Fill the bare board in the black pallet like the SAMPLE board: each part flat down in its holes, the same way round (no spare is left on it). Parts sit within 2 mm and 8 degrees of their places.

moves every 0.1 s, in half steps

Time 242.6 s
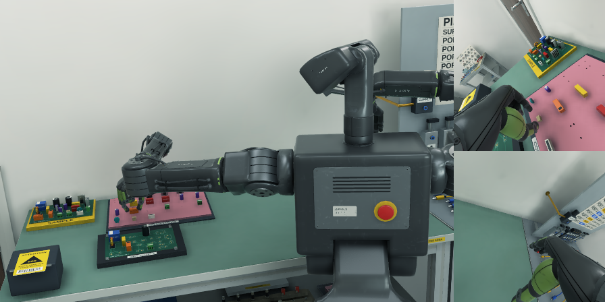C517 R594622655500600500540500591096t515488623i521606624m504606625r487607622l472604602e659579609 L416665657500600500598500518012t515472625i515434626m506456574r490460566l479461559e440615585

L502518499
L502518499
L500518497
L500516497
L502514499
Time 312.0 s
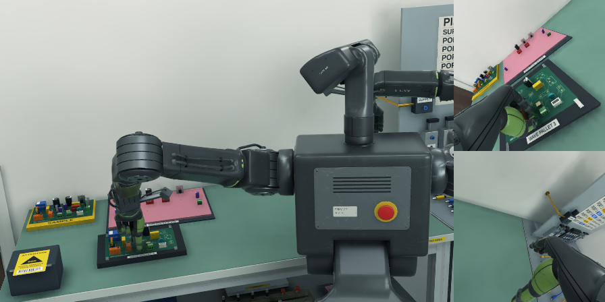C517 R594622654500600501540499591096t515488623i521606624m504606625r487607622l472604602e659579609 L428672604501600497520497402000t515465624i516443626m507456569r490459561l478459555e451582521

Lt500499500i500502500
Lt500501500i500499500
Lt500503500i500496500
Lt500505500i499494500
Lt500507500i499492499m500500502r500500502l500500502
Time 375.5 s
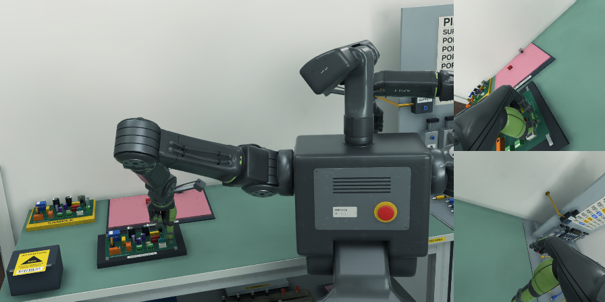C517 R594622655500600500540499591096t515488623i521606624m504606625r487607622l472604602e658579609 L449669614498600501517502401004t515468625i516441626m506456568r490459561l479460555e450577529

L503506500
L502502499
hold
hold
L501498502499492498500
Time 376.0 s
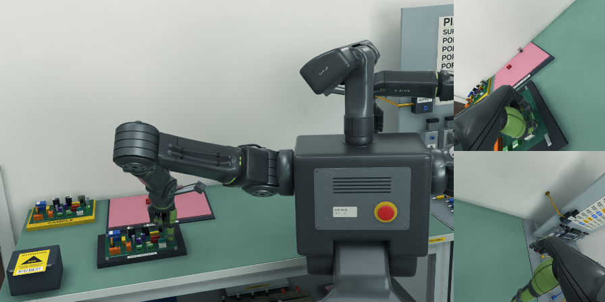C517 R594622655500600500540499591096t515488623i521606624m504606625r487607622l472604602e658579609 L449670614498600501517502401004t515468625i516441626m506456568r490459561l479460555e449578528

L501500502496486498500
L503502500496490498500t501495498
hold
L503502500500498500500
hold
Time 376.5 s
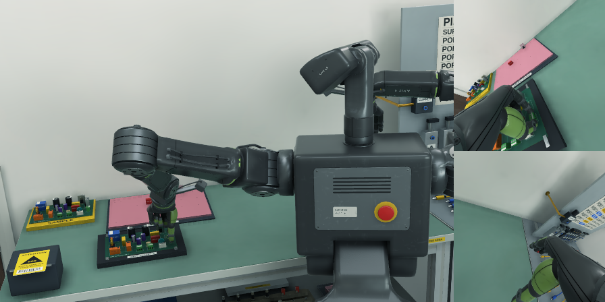C517 R594622655500600500540499591096t515488623i521606624m504606625r487607622l472604602e658579609 L449671614499600499524499403004t515468624i516441626m506456568r490459561l479460555e448581528

L502502499
L502502499
hold
hold
hold
Lt501498499i500502499
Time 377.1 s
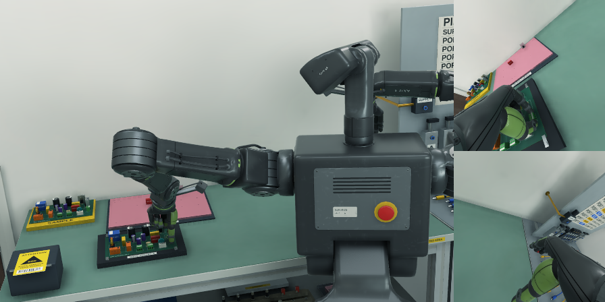C517 R594622655500600500540499591096t515488623i521606624m504606625r487607622l472604602e658579609 L449672614499600499524500403004t515468624i516441626m506456568r490459561l479460555e448582528

Lt500501500i500501500
Lt500502500i500498500
Lt500504500i500496500
Lt500504500i500495500
Lt500502500i499494500m500500501r500500501l500500501
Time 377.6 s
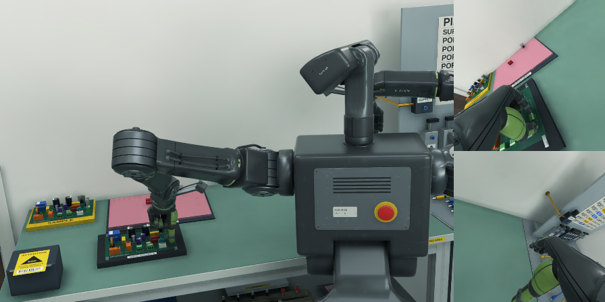C517 R594622655500600500540499591096t515488623i521606624m504606625r487607622l472604602e658579609 L449672614499600499524500403010t515472624i516438626m506456568r490459561l479460555e448582528

Lt500499500m500500502r500500502l500500502
Lt500499500i499498499m500500502r500501503l500501503
L503492500m500500502r500501503
L503482500m500500502r500500502
L503464503m500500502r500500502l501500501
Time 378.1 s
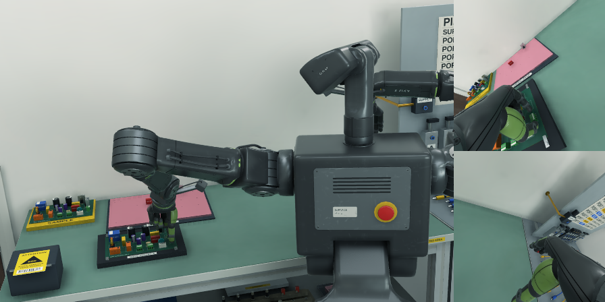C517 R594622655500600500540499591096t515488623i521606624m504606625r487607622l472604602e658579609 L449670614499600499524500403012t515472624i515434625m506456571r490460565l478461558e449580528

L500444510m500500502
L501446530i500501500m500500502
L501466561500502500500
L499486594m500500501
L497496618500502500500
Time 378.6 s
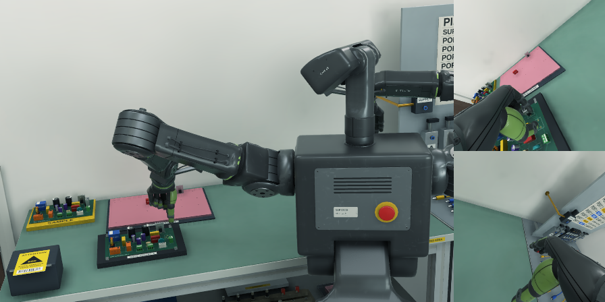C517 R594622654500600501540499591096t515488623i521606624m504606625r487607622l472604602e658579609 L449660627499600499523499403011t515472624i515435625m507456573r490460566l479461559e447574538

L499498632
L500498634501502502500
L501496632503504500500
L501496632
L499498632501502502500
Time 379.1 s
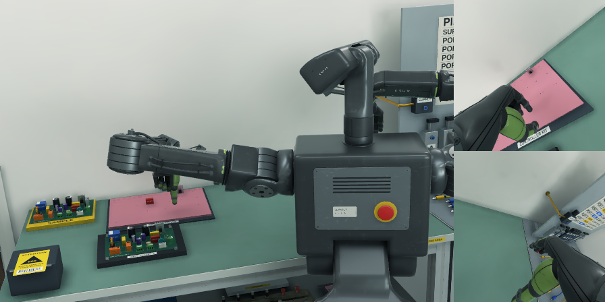C517 R594622655500600500540499591096t515488623i521606624m504606625r487607622l472604602e659579609 L448660659500600499521499402011t515472624i515435625m507456574r490460566l479461559e437596566

L497498633501502502500
L497500633e534626622
L498502635503502503500e557598631
L502506627503504503500
L502512611
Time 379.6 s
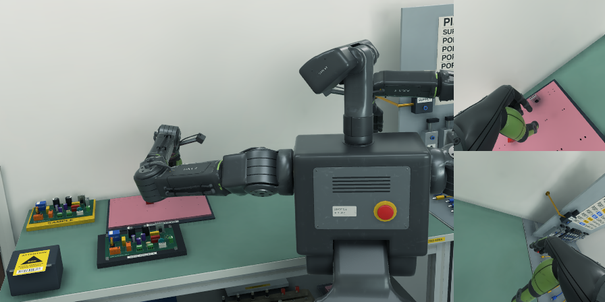C517 R594623655500600500540499591096t515488623i521606624m504606625r487607622l472604602e659579609 L447662698501600499519499402011t515472624i515435625m507456574r490460566l479461559e448624600

L500512580
L499506547
L498500520
hold
hold
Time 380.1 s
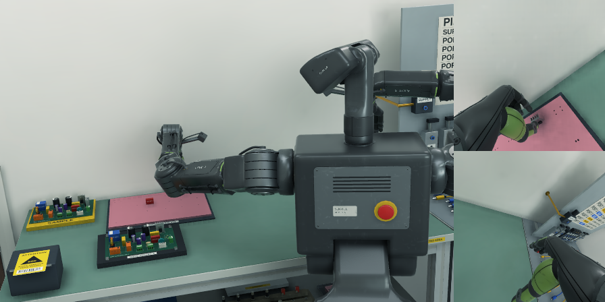C517 R594622655500600500540499591096t515488623i521606624m504606625r487607622l472604602e659579609 L447665710500600500519499402011t515472624i515435625m507456574r490460566l479461559e457627612

hold
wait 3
L500496497
L500494497
hold
L500496497
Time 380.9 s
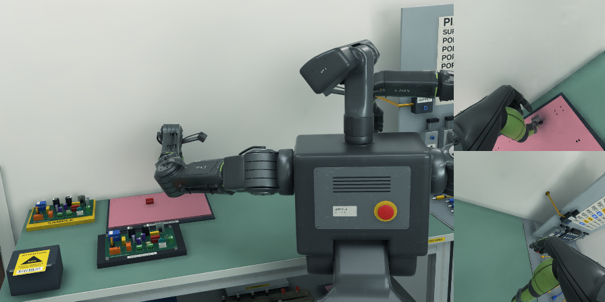C517 R594622655500600500540500591096t515488623i521606624m504606625r487607622l472604602e659579609 L447664710500600500519500402011t515472624i515435625m507456574r490460566l479461559e457627612

hold
hold
L502504496t500496499i500504499r500500499
L502512496500502500500t500501500i500499500r500501500
L502516496t500496499i500504499r500500499
L503514497t500492498i501508498m500500497r500500497l500500498
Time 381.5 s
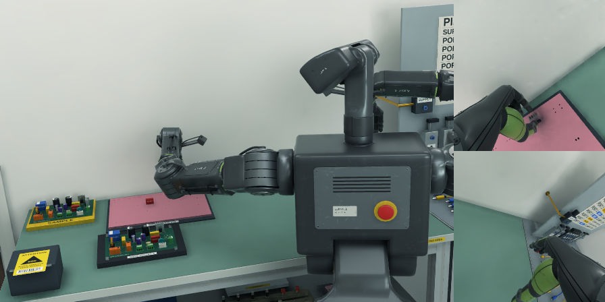C517 R594622655500600500540500591096t515488623i521606624m504606625r487607622l472604602e659579609 L447667710500600500518500402007t515469623i515437624m507456574r490460565l479461559e457628611

L503510497t501487496i502513496
L503504497t501490497i502509497m500500497r500500497l501500497
L503502497t500508502i499492502m499500502r500500502l500500502
Lt499509503i498490503r500500502l500500502
Lt500510503i498490503m500500502r500500502
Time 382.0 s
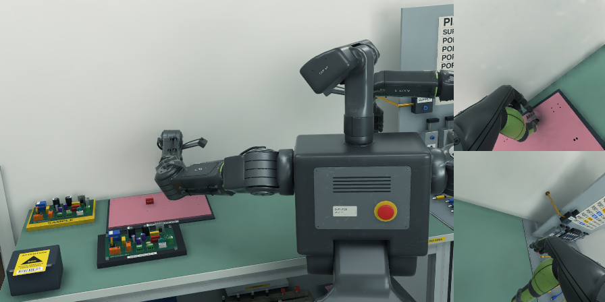C517 R594622655500600500540500591096t515488623i521606624m504606625r487607622l472604602e659579609 L447669710500600500518500402011t515471624i515435626m506456573r490460565l479461559e457628611

Lt500503501i499498501m500500502r500500502l500500501
Lt500492500i501507500r500500501
Li501509499
Lt500492499i501508499
L500496497t500494500i500507500
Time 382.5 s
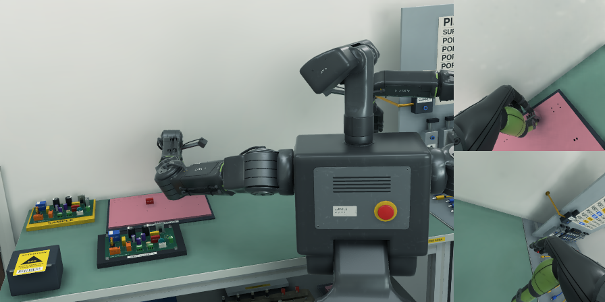C517 R594622655500600500540500591096t515488623i521606624m504606625r487607622l472604602e659579609 L447669710500600500518500402002t515465625i516441626m506456574r490460566l478461559e457628611

Lt500498500i500502500
Lt501496498i501504498m500500498r500500499l500500499
Lt501495498m500500497r500500497l501500498
L502496499t500492498i501507498m500500497l501500497
L503492497m500500497r500500497
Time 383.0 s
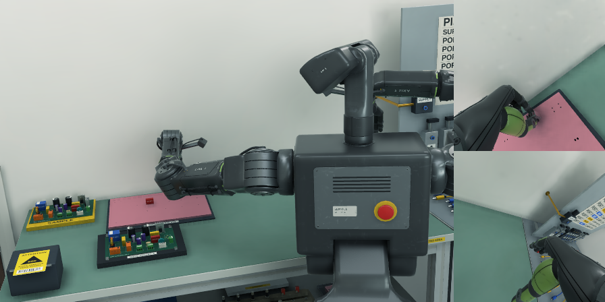C517 R594622655500600500540500591096t515488623i521606624m504606625r487607622l472604602e659579609 L447669710500600500518500402000t515464625i516442626m506456572r490460563l479461557e457628611

L503482497
L501468494m500500497r500499498l500499499
L502446483500506500500
L501432466500516500500
L499444432500534500500
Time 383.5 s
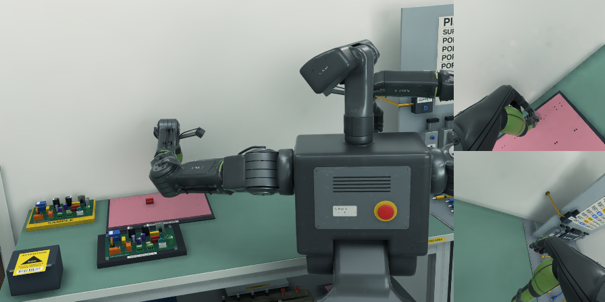C517 R594623655500600500540500591096t515488623i521606624m504606625r487607622l472604602e659579609 L447657705500600500509500400000t514464625i516442626m506456568r490459561l479460556e454625609

L498470399500550500500
L498488373500562500500
L499494362500568497500
L501494361500570497500
L501494361499570498500e472388402
